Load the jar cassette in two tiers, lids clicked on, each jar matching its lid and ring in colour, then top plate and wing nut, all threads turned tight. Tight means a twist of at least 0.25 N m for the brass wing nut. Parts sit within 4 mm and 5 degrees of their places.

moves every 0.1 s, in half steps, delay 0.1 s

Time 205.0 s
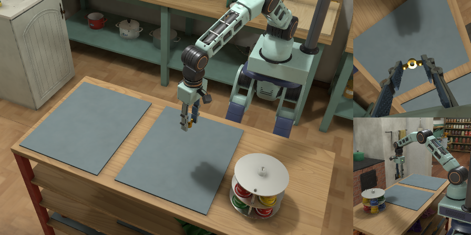C544 R516746503499600501436500423046e575651562

R593500432500498500500
R593500432500496500500
R593500432
R589500435498496499500
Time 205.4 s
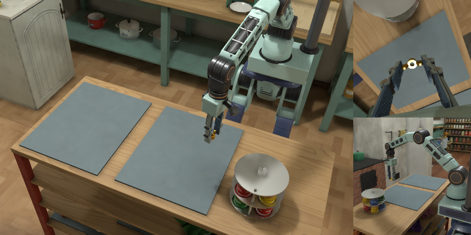C544 R536746488499600501437500422046e584650557

R592500434498496499500
R594500433
R591500431500496500500
R590500433e542532462
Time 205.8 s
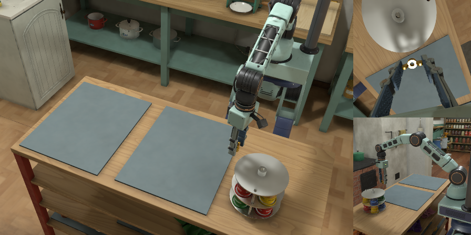C544 R556746474499600500439500421046e592653551

R584500439
R575500445498498499500
R552502461
R527508479
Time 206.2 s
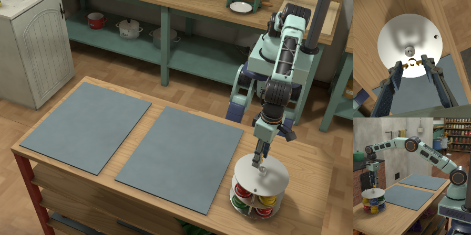C544 R573746461499600500441500420046e600660544

R511506493
R504500498500498500500
hold
hold
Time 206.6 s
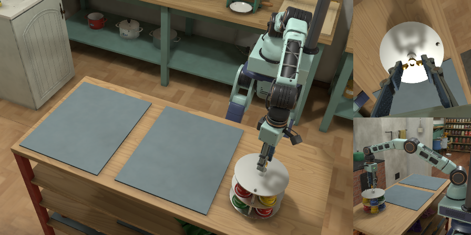C544 R575747459499600500441500419046e601663542

hold
R499502502
R499504502
R500506500
R500508500
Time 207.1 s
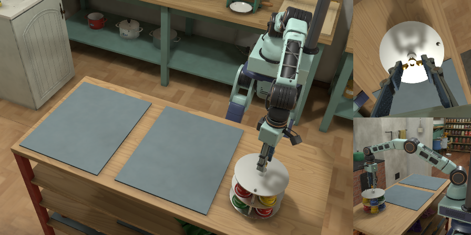C544 R575747459499600500441500419046e601663542

R500510500
R500510500
R500510500
R500510500
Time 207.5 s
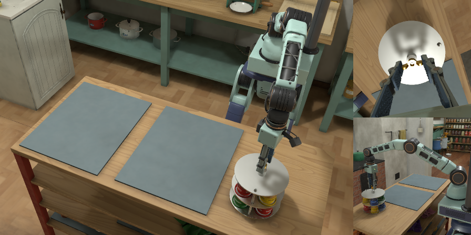C544 R575749459499600500441500419046e601663542

R500510500
R500510500
R500510500
R500510500
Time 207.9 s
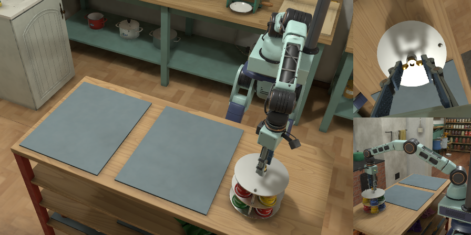C544 R575751459499600500441500419046e601664541

R500500500
hold
hold
hold
hold
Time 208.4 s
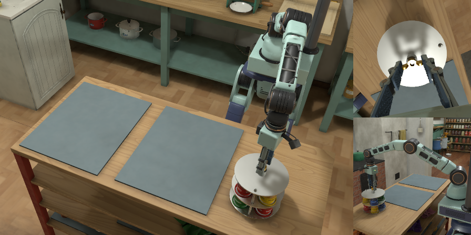C544 R575751459499600500441500419046e601664541

hold
R498500499500550500500
R497500501500600500500
R497500501500618500500
R497500501500618500500
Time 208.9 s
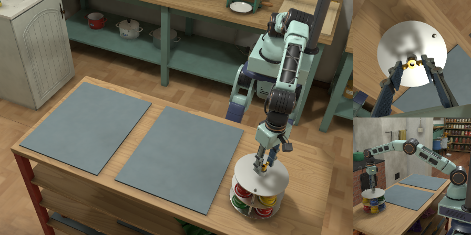C544 R575751459499600500411500455046e603664541

R497500501500620500500
R497500501500612500500
R499500502500570500500
R499500502500526500510
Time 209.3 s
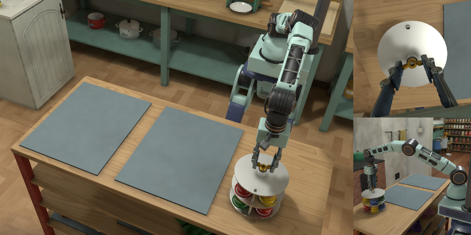C544 R575751459499600500406499535046e606665540

hold
hold
hold
R501500498
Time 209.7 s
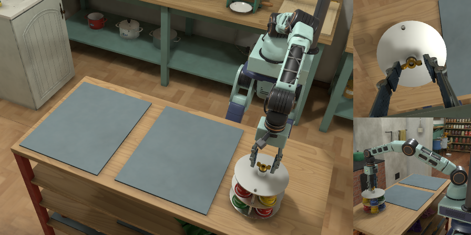C544 R575751460499600500408499540056e607665540

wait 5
R503500499
hold
hold
hold
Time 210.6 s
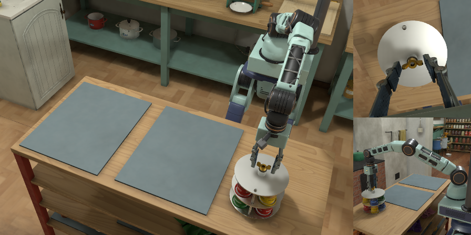C544 R575751459499600500408499540056e607665540

R507494516
R512488531497500501460
R512486531
R508490521497500501460
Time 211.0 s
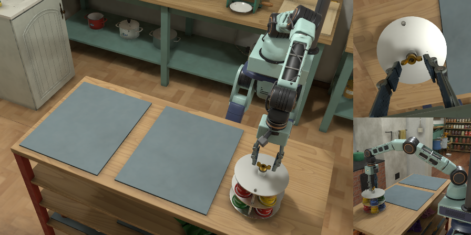C544 R577750462499600499408499540056e609660543

R505498510500500500460e513490506
R502498504500500500464
hold
hold
